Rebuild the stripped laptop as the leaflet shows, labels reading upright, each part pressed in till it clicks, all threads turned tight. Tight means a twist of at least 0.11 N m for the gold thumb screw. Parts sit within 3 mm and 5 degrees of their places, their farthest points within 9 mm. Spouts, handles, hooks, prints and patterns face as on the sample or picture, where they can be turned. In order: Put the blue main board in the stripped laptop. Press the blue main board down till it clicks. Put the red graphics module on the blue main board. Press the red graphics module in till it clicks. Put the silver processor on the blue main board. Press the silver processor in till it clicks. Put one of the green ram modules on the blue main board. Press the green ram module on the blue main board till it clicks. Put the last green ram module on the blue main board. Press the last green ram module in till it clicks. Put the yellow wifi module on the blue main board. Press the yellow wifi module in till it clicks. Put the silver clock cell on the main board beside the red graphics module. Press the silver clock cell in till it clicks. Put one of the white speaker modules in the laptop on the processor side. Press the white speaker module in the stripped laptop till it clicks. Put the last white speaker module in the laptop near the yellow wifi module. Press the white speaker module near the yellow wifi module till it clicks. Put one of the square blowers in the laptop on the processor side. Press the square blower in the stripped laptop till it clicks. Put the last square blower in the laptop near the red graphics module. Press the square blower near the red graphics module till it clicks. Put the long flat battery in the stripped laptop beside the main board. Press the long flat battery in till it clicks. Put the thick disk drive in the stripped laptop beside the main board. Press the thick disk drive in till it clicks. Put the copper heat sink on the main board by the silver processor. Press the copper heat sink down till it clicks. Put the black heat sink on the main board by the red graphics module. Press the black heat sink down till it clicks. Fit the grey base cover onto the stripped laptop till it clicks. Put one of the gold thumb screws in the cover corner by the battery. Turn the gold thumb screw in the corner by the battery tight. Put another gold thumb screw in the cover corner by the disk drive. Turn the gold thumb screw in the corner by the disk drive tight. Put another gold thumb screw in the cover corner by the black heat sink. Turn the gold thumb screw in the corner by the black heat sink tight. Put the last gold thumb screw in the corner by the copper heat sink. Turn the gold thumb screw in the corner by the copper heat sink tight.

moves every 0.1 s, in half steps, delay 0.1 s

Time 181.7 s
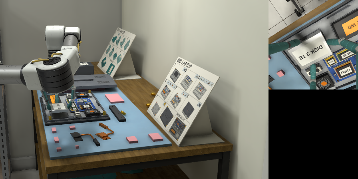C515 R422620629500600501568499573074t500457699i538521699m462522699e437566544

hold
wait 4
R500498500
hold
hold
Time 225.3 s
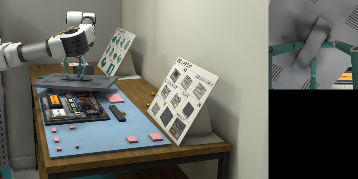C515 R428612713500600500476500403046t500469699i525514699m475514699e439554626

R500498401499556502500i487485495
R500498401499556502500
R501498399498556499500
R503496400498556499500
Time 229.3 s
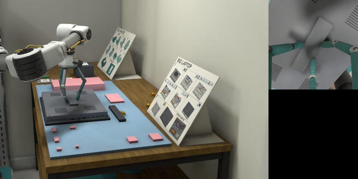C515 R429621657500600501404500471047t500468699i525513699m475513699e410564571

R497520501
R499526502
R499526504i481491495m520491494
Rt500515497i485493496m515493496
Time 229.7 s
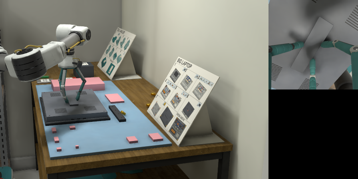C515 R429621657500600501404501472047t500468699i525513698m475513698e410564571

R499514502t500505499i495497499m505497499
R497502501t500498501i501499501m499499501
R497500501t500497501i502499501m498499501
R497500501500498500500t500497501i503499501m497499501
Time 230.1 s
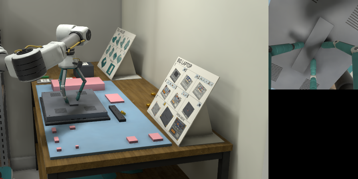C515 R429622657500600501404501472047t500468699i525514698m475514698e410565571

Rt500497500i503500500m497500500
Rt500496500i503500500m497500500
Rt500496500i504500500m497500500
Rm496500500
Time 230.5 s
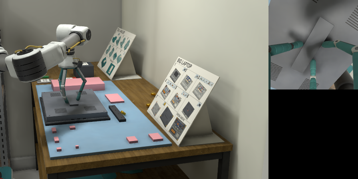C515 R429621657500600501404501471052t500465699i527515698m473515698e410565571

Rt500497500
Ri504499501
Rm497499501
R497500501
R497492501t500501500i504499501m498499501
R504480501500498500500t500503500i504499501
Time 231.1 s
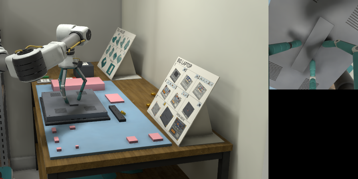C515 R429621657500600501404500471057t500461699i529515698m471515699e410564571

R523470507500490500500
R547468512500480500500t500501501i499500501m500502501e514486514
R577476517500460500500t500506501i492495500m501501500e523484524
R599486522498444499500t500511500i488496500e534490535
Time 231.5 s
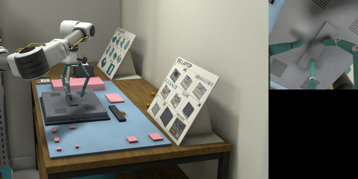C515 R434617658500600501407500463058t500464699i531515700m469516700e412563573

R613492523499430497500t500512500i494499500
R619498525501422498500t500506500i495498500
R623498525501418498500t500502499i496498499m505498499
R623498525501418498500t500510497i484491495m517491496
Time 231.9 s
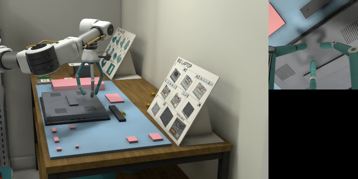C515 R455616662499600501432500427043t500476700i521512700m470517700e419561581

R625498527499418497500t500501500i500499500m504498500
R623498527499416497500i504502501m502499501e542492568
R623498527500416496500m499501502
R623496525501416496500i503502501
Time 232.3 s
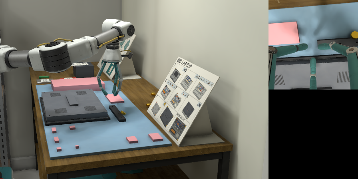C515 R478616666498600500477500403034t500478699i519510699m477513699e428561593

R623498525501418496500
R623498527501418496500
R615498526501420496500
R603502523500426496500
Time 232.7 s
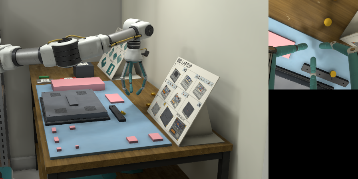C515 R501616670498600501528501404034t500477699i521512700m480512699e436560609

R583512518500440496500
R563520514499456497500
R536522508499474497500
R516520504
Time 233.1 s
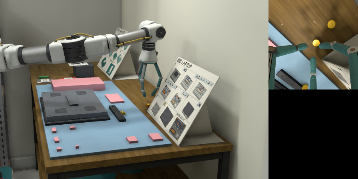C515 R516619673498600500559501419034t500477699i521512700m480512699e440560626

R502512501
hold
hold
hold
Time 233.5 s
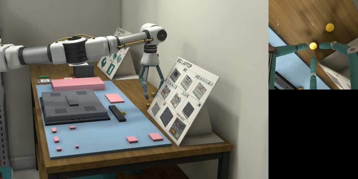C515 R518621673500600500561500421034t500477699i521512700m480512699e441561628

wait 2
R497506501
R496516500
R496528500
R496532500501502498500
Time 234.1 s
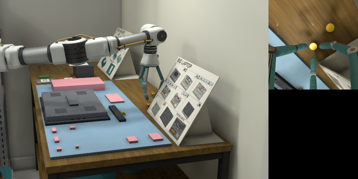C515 R518623673500600500561500421034t500477699i521512700m480512699e441562628

R497532501
R497528501t500502500i497499500m502499500
R497520501500500500500t500505500i495497500m504498500
R497512503m504498500
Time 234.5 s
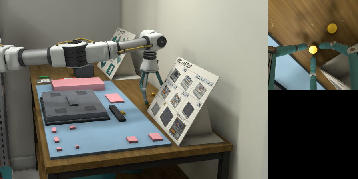C515 R518629673500600500561500421033t500477699i520511700m480512699e441565626

Rt500505500i495497500m504498500
R496500500t500505500i495497500m504497500
Rt500505500i495497500m504497500
Rt500501500i498499500m501499500
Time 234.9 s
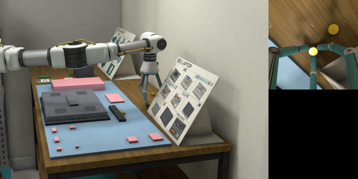C515 R518631673500600500561500421021t500484699i514508700m485509700e441566626

Rt500504498i493496497m506497497
Rt500507497i490495496m509495496
hold
Rt500506498i492495497
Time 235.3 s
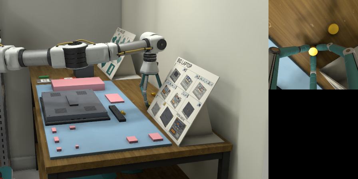C515 R518631673500600500561500421018t500485699i513507700m485508699e441566626

hold
hold
R497488501
R497480501
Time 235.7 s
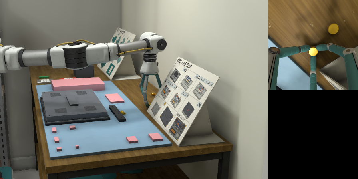C515 R518631673500600500561500421018t500485699i513507700m486508699e441566626

R495464502
R492452503500498500500
R481438503500492500500
R466432504500484500500
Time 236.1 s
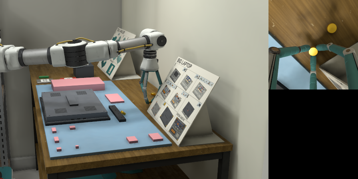C515 R518626673500600500561500421018t500485699i513507700m486508699e441563626

R437442507500466500500
R408458511500448500500
R386478516500432500500
R375490517499424502500
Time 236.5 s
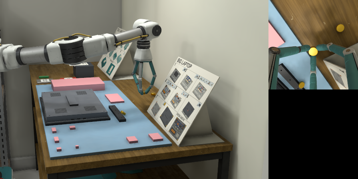C515 R508616675501600500575500434018t500485699i513507700m486508699e439559619

R368496519499420502500e477506433
R368498519499420502500
R366498518501418503500
R368498519501418503500
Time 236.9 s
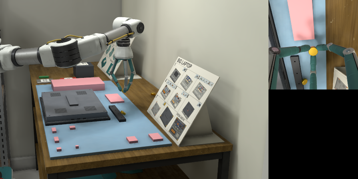C515 R486615678501600500597499476018t500485699i513507700m486508699e434560606

R368500519499418504500
R369498517499418502500
R369498517499420502500e490502481
R369498517499420502500
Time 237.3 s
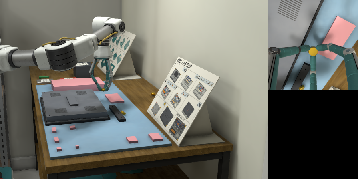C515 R462615681501600500596499528018t500485699i513507700m486508699e432561600

R370496520499420502500
R370498520499418504500
R370498518499418504500
R369498517499420502500e508500514
